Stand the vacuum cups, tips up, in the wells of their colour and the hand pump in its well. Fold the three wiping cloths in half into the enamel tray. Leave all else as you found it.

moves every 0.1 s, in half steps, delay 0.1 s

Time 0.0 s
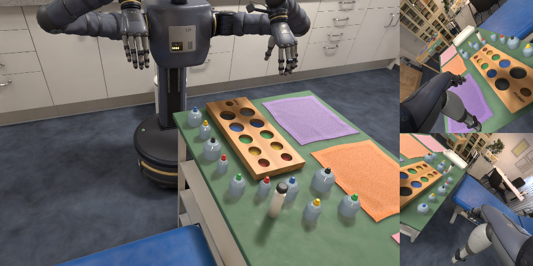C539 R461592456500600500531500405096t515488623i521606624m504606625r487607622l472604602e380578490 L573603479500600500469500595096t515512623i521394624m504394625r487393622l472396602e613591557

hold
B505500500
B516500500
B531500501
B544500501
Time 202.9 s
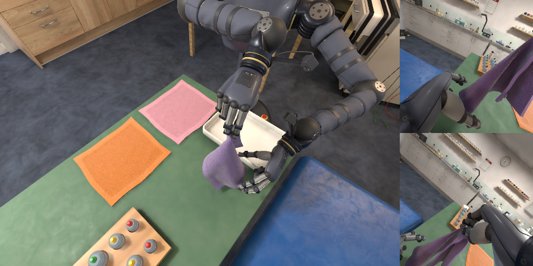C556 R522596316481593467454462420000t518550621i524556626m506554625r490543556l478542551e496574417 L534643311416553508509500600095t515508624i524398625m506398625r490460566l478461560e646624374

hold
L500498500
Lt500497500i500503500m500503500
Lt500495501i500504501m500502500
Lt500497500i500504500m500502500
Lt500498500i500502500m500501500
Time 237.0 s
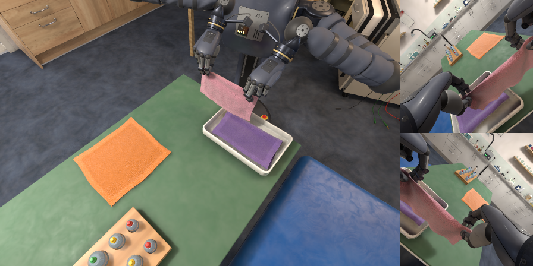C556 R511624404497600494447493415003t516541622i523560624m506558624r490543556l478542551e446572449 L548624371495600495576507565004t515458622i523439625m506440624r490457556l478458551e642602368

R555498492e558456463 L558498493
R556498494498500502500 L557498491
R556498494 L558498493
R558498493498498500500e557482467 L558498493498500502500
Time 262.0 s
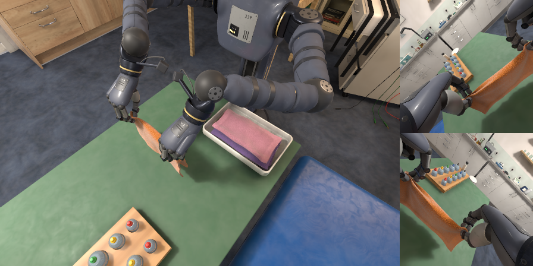C556 R450626350499600499448498415002t516541623i523559625m507557625r490543556l478542551e449580451 L486626317498600499576502565005t516460623i524439625m506441624r490457556l478458551e582601348

R555496498 L557496498502498500500
R557496498500498500500 L557498498
R557498498 L557498498
R556498496 L557496498e551494501
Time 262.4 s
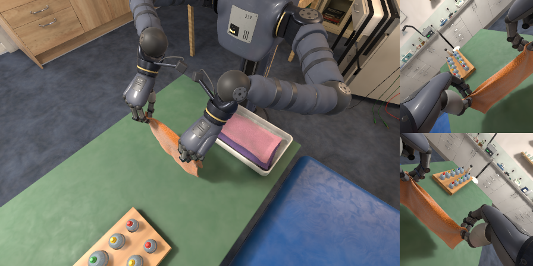C556 R462625349499600499448498414002t516541623i523559625m507557625r490543556l478542551e452577449 L499625316498600499576502565005t516460623i524439625m506441624r490457556l478458551e594602347

R554496496 L557496498
R555496498e522484486 L557496498
R555496498 L557498498
R557496498500498500500 L556496496
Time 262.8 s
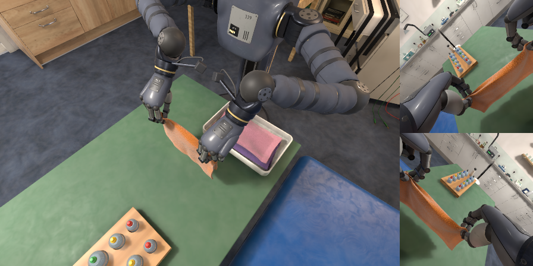C556 R474625348499600499449498414002t516541623i523559625m507557625r490543556l478542551e456575445 L512625316498600499576502565005t516460623i524439625m506441624r490457556l478458551e606602347

R557498498 L556498496
R554498496 L557498498
R554496496 L555496498
R555496498 L555496498
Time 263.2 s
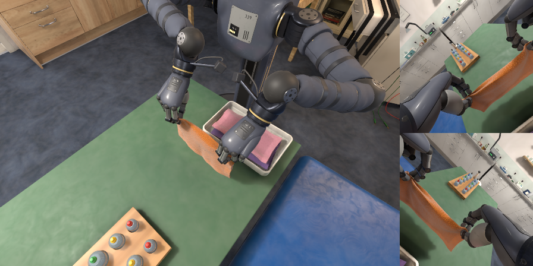C556 R487624347499600499449498414002t516541623i523559625m507557625r490543556l478542551e462574441 L524624315498600499576502565005t516460623i524439625m506441624r490457556l478458551e617602350

R555498498500498500500e521516480 L555498498
R553500498e518528478 L553500498
R540504499e515528481 L542502498
R531506500e512516488 L533506500
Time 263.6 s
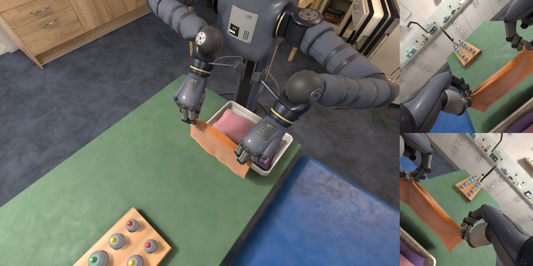C556 R499624347499600499450498413002t517541623i523559625m507557625r490543556l478542551e467576437 L536624314498600499576502565005t516460623i524439625m506441624r490457556l478458551e628602354

R521510502e509508492 L523512502
R517514505 L515516503
R513516504 L513514504
R509514502 L511512504
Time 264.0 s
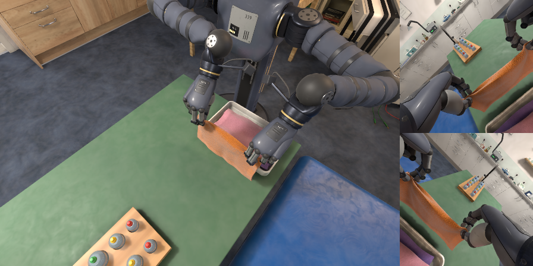C556 R504626347499600499450498413002t517541623i523559625m507557625r490543556l478542551e469579435 L542626315498600499576502565005t516460623i524439625m506441624r490457556l478458551e633602356

R505508503 L506508501500498500500
hold
hold
hold
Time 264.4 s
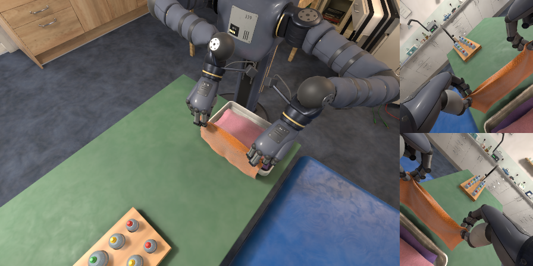C556 R506628347499600499450498413002t517541623i523559625m507557625r490543556l478542551e469580434 L543628315498600499575502566005t516460623i524439625m506441624r490457556l478458551e635602357

hold
hold
hold
hold
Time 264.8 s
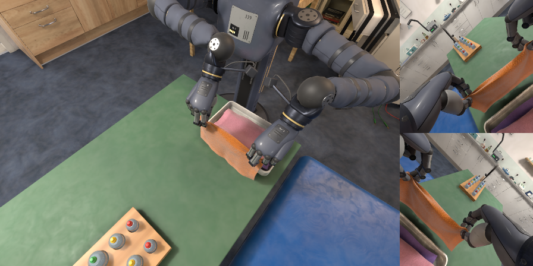C556 R506628347499600499450498413002t517541623i523559625m507557625r490543556l478542551e469580434 L543628315498600499575502566005t516460623i524439625m506441624r490457556l478458551e635602357

hold
hold
hold
hold
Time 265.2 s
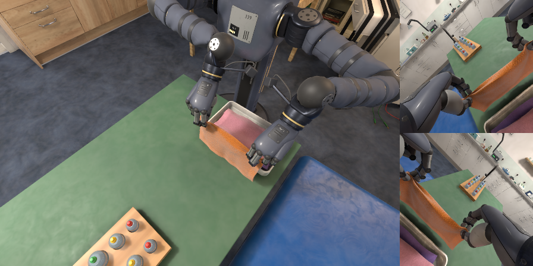C556 R506628347499600499450498413002t517541623i523559625m507557625r490543556l478542551e469580434 L543628315498600499575502566005t516460623i524439625m506441624r490457556l478458551e635602357

hold
hold
hold
hold
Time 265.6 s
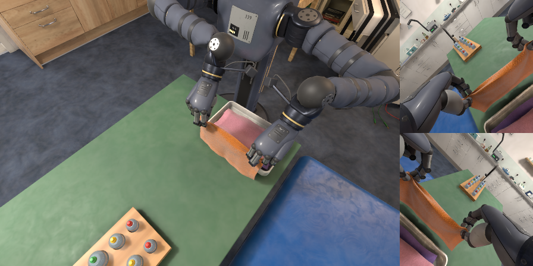C556 R506628347499600499450498413002t517541623i523559625m507557625r490543556l478542551e469580434 L543628315498600499575502566005t516460623i524439625m506441624r490457556l478458551e635602357

hold
hold
hold
hold
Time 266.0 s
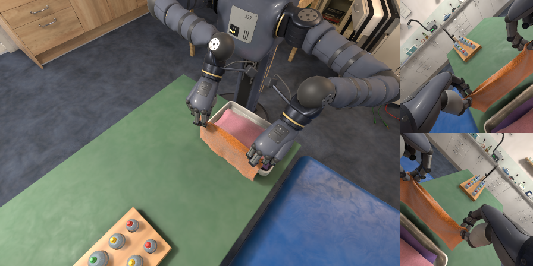C556 R506628347499600499450498413002t517541623i523559625m507557625r490543556l478542551e469580434 L543628315498600499575502566005t516460623i524439625m506441624r490457556l478458551e635602357

hold
hold
hold
hold
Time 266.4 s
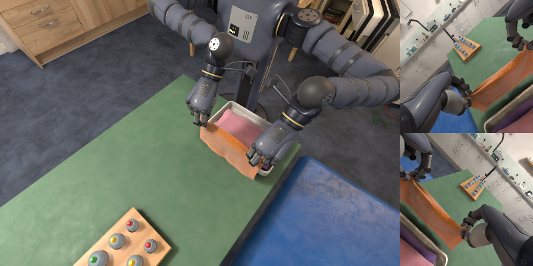C556 R506628347499600499450498413002t517541623i523559625m507557625r490543556l478542551e469580434 L543628315498600499575502566005t516460623i524439625m506441624r490457556l478458551e635602357

hold
hold
hold
hold
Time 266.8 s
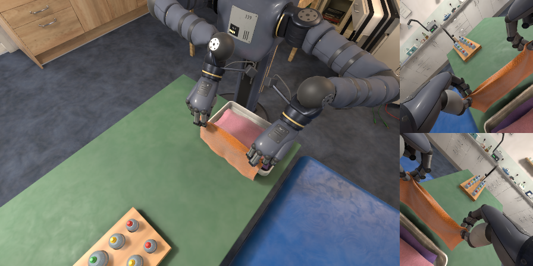C556 R506628347499600499450498413002t517541623i523559625m507557625r490543556l478542551e469580434 L543628315498600499575502566005t516460623i524439625m506441624r490457556l478458551e635602357

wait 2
R503492504 L503490506500502498500
R505482507500498500500 L506482509
R510476510 L510478510500504500500
R513476514500498500500 L512476512502504498500
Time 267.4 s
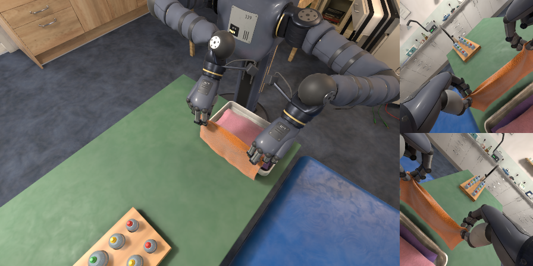C556 R506626348499600499451498413002t517541623i523559625m507557625r490543556l478542551e469579435 L544626316499600499576501565005t516460623i524439625m506441624r490457556l478458551e635601357

R518480521 L518480519502504498500
R521486527502496498500 L523486526502504498500
R529492533 L529492533504504497500
R534496539502496500500 L532496539503502495500
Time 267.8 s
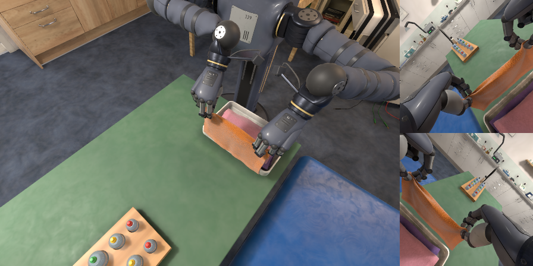C556 R510622352500600499452499412002t517541623i523559625m507557625r490543556l478542551e468577436 L548622320501600500578499563005t516460623i524439625m506441624r490457556l478458551e638600359

R534500541502496500500e499488504 L536500540503502495500
R534500541504496499500e501486504 L536500538504502497500
R534500541 L534500539504504497500
R534500541504496497500 L534500541503504495500
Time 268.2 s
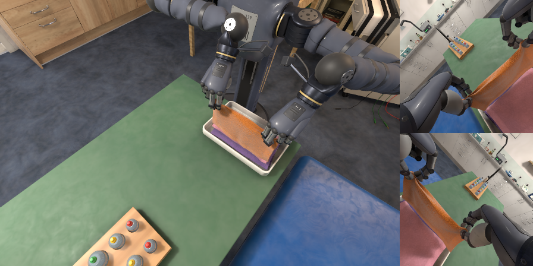C556 R518622361500600500455500411002t517541623i523559625m507557625r490543556l478542551e468574437 L555622328503600502579496561005t516460623i524439625m506441624r490457556l478458551e646598364

R534500541 L534500541503502495500
R534500541502496500500 L534500539503502495500
R536500540504496499500 L534500539504502497500
R536500538e508486501 L536500540504502497500
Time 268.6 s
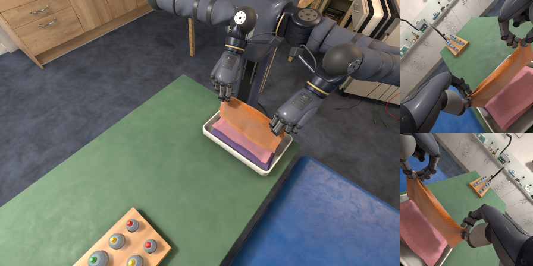C556 R526622370501600502457502410002t517541623i523559625m507557625r490543556l478542551e468574437 L563622337506600504580492559005t516460623i524439625m506441624r490457556l478458551e653596371

R534500539504496499500e511474504 L534500541503504495500
R534500541e513466506 L534498539503504495500
R534500541502496498500e513474504 L534500539
R534500541504496497500e511482502 L534500541504502497500
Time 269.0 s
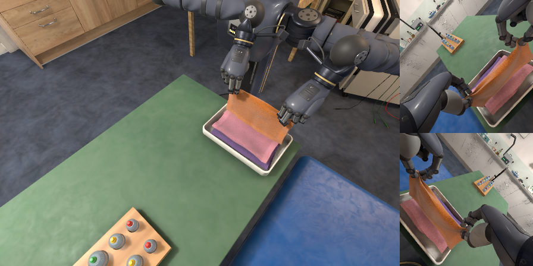C556 R534622378501600504459505409002t517541623i523559625m507557625r490543556l478542551e471569437 L571622346509599506581489557005t516460623i524439625m506441624r490457556l478458551e660594379

R534500541e517476503 L534500541503502495500e527502534
R534500539502496500500e521468504 L534500539503502495500
R534500541504496499500e521472504 L536500538503504495500
R534500539504496497500e521470506 L534500539503504495500
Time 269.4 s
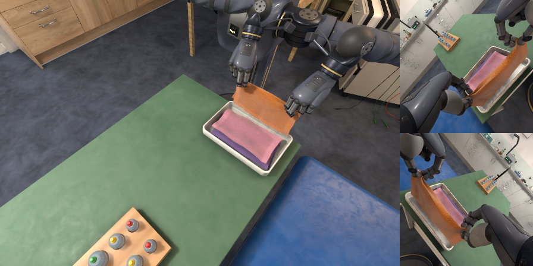C556 R541622387502600506462506408002t517541623i523559625m507556625r490543556l478542551e475563438 L579622355512599508582486556005t516460623i524439625m506441624r490457556l478458551e666594388

R529504533e524468508 L529504533504502497500
R524510528502498500500e519480503 L524510528504502497500
R516514519502498500500 L515516517
R508518509 L508518509
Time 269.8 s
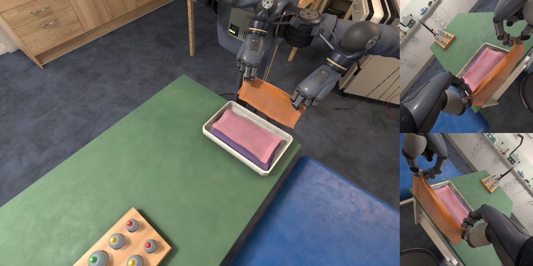C556 R548623395503600508464508407002t517541623i523559625m507556625r490543556l478542551e479557439 L585623363514599509582483554005t517460623i524439625m506441624r490457556l478458551e671594397

R500522502 L503520504
R498522502 L500522500
R500520502 L500522500
R500520500e498522488 L500522500
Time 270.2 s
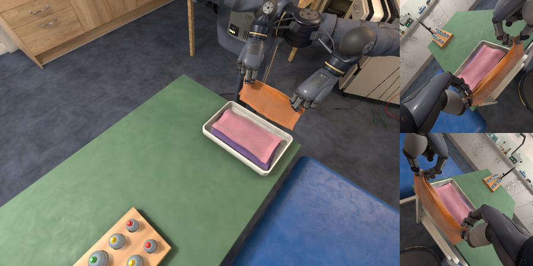C556 R549628396503600508465509407002t517541623i523559625m507556625r490543556l478542551e480559437 L586628364514598510583483554005t517460623i524439625m506441624r490457556l478458551e672593400

R498522498 L500520498
R495522495 L495520495
R490518490500502500500 L490516490498500500500
R485512483498502500500 L485512483498498502500
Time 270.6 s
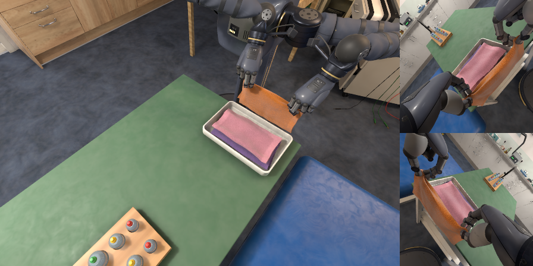C556 R549632396503600508465509407002t517541623i523559625m507556625r490543556l478542551e480563435 L586632363514598510582482554005t517460623i524439625m506441624r490457556l478458551e672592401

R480506479498504500500e485522497 L482508477498498502500
R478502478498504500500e481530495 L479502475498498502500
R477500474496504501500e483524497 L479500475496496503500
R479500475 L479500475
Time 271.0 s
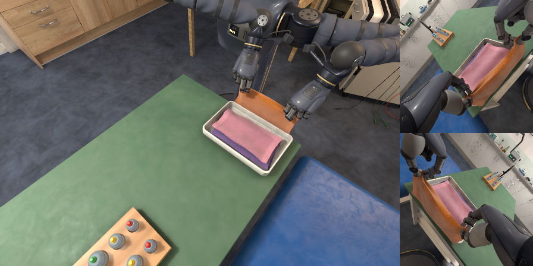C556 R545634391503600507462508408002t517541623i523559625m507556625r490543556l478542551e477567435 L582634359513599509582484555005t517460623i524439625m506441624r490457556l478458551e670593396

R480502477498502502500 L479502475498498502500
R477504476498504502500e487520498 L480504477499498504500
R477506476498504500500e483536495 L482506477498496502500
R480508477498504500500e487528496 L479508475498496502500
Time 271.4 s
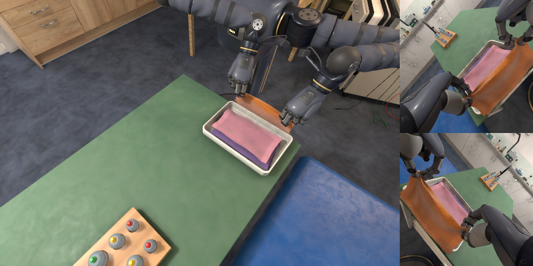C556 R540635385502600505460506409002t517541623i523559625m507556625r490543556l478542551e474571434 L577635353510599508581487557005t516460623i524439625m506441624r490457556l478458551e667593390

R480512477498504500500e493520497 L480512477498496500500
R482514479498504500500e491524498 L482514479498496500500
R482514479498504500500e487538496 L482514479498496502500
R480516479498504500500e489546494 L482514477498496502500
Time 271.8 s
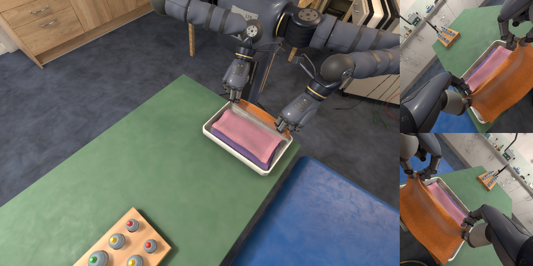C556 R536637380502600504457505410002t517541623i523559625m507556625r490543556l478542551e472577434 L573637348509599507579488560005t516460623i524439625m506441624r490457556l478458551e664594384

R480518481500504500500e493536495 L482516479
R482518481500504500500e496518499 L484518481498496500500
R485518483500504500500e500514498 L485520483
R485518483500506500500e494526499 L485518483498498502500
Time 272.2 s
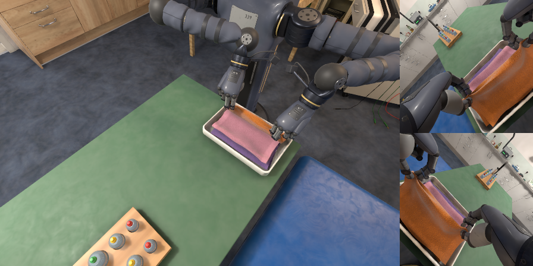C556 R531641376502600504454504411002t517541623i523559625m507556625r490543556l478542551e470584433 L569641343508599507578489562005t516460623i524439625m506441624r490457556l478458551e661595379

R485520483e495540497 L485518483498496502500
R485520483502504500500e494532499 L485520483
R485518483502504500500 L485520484
R487518484 L487518484498498500500
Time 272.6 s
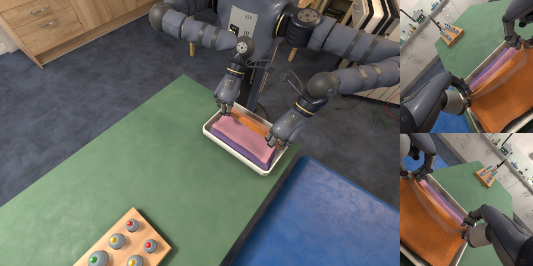C556 R528645372503600505451505413002t517541623i523559625m507556625r490543556l478542551e469591432 L565645339507600506577491564005t516460623i524439625m506441624r490457556l478458551e658596376

R487516486500502500500 L487516484
R485516484i499494498e496526501 L487516484500498500500
R485516484502502498500e496532501 L487516484500498500500
R485516484e496528501 L487514484
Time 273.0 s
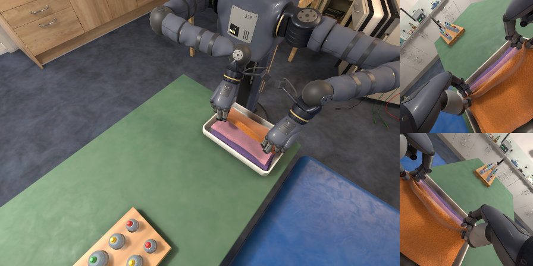C556 R525649368503600505450506414002t517541623i523559625m507556625r490543556l478542551e468594432 L562649336507600506576491565005t516460623i524439625m506441624r490457556l478458551e654598372

R487512484e498516498 L487512484498498500500
R487512486500502500500e502508500 L487510486
R488510488e500508500 L487510486
R487508486 L487508486
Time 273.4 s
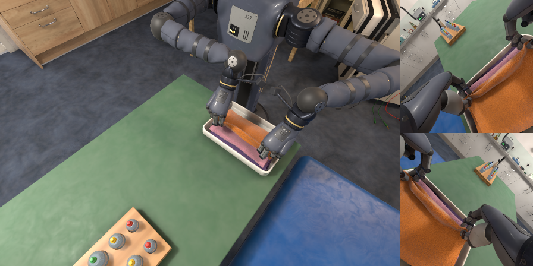C556 R522652365504600506449507414002t516541623i523559625m507556625r490543556l478542551e468599432 L559652332507600506575491565005t516460623i524439625m506441624r490457556l478458551e651599369

R487508486502500500500 L490508488
R487506486 L489506486
R490506488 L490506488
R490506490500502498500 L490506488
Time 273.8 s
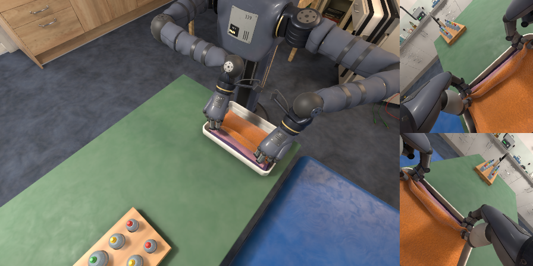C556 R519654362504600507449508415002t516541623i523559625m507556625r490543556l478542551e468600432 L557654329507600506575491566005t516460623i524439625m506441624r490457556l478458551e649601367

R493504493
R496500499500500500500 L498500498500500500500
hold
hold
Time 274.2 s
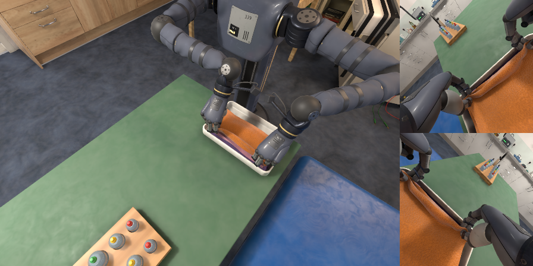C556 R518655360505600507448509415002t516541623i523559625m507556625r490543556l478542551e468601432 L555655328507600506575491565005t516460623i524440625m506441624r490457556l478458551e647601365

R500500500
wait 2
R500498502t500506498i500495499m499497498r500499502l500499501 L502498502
Rt499498501i500499500m500501500r500499504l501499503
R500498502t499493501i500502500m500504500r500496507l501497506 L500498502t500495498i499504499m500503499r500501502l500501501
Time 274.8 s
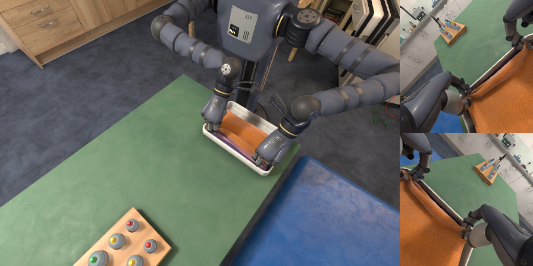C556 R518655360505600507448509415002t516541623i523559625m506557625r490543556l478542551e468601432 L555655328507600506575491566005t516460623i524440625m506441624r490457556l478458551e647601366

R500498502t498492501m500504500r500498507l501498507 L500498502t500502500i500501500m500500501r500501504l501501503
Rt498493501i500502500m500503500r500499505 Lt499507502i500500501m500498501r500503507l501502507
Rt499494500i500503500m500503500r500501503 Lt499509502i500497501m500496501r500502507l500501504
R502498500t500497500r500500502l500500501 Lt499509501i500497500m500496500r500501505
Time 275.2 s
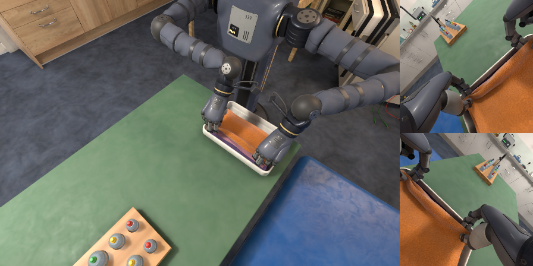C556 R518655360505600507448509415013t515533624i524561625m506561625r490540564l479539558e468600432 L555655328507600506575491566009t516463623i524439625m506440625r490459560l479460554e647601366

Rt500499500 L500498500t500504500l500500502
Lr500500502
R500500502t500498500i500502500m500503500 Lt500501500i500498500m500498500
R500498502 L500498502l500500501
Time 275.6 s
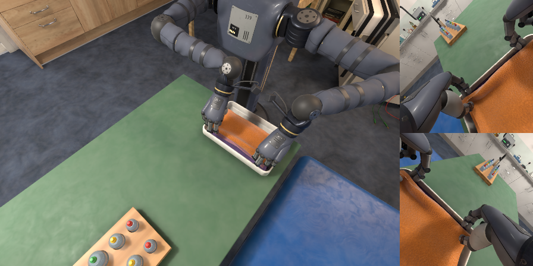C556 R518654360505600507448509415018t515530624i524563625m506563625r490540566l478539559e468600432 L556654328507600506575491566019t515470624i524436625m507436625r490460565l478460558e647601366

R500496502t500496500i500504500m500504500 Lt500504500i500496500m500496500
R500494502 L500496502t500503500
R500494502t500496500i500504500m500504500 L500494502t500504500i500496500m500496500
R500494502498500500500 L502492502l501501501
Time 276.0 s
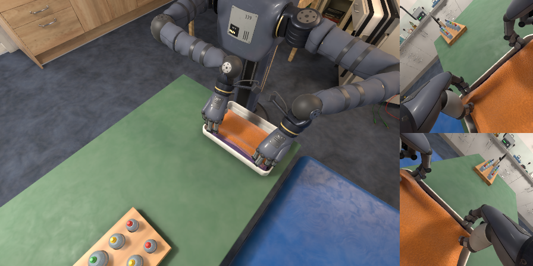C556 R518654361505600507448509415026t515526624i524567625m506567625r490540566l478539559e468600432 L556654328507600506575491566026t515473624i524433625m507433625r490460566l478460559e648601366

R502494502t500496500i500504500m500504500 L502494502498500502500t500504500i500496500m500496500
R502494502 L500494502
R500494502498500502500t501496500i500504500m500503500 L500494502t500504500i500497500m500497500
R500492500m500503500 L500490502t500503500i500497500m500497500
